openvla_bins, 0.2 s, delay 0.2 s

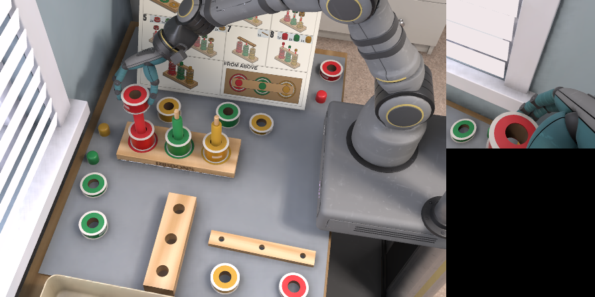R -179 -106 1153, -14 88 45, -97 -21 12, 51, tips 12 8 104, 20 72 106, 5 72 105. Base. Camera 1848, 2 -56 -83

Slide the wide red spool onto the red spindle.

128 137 141 128 128 128 114 128 128 128 128 128 128 128 128 128 128 128 128
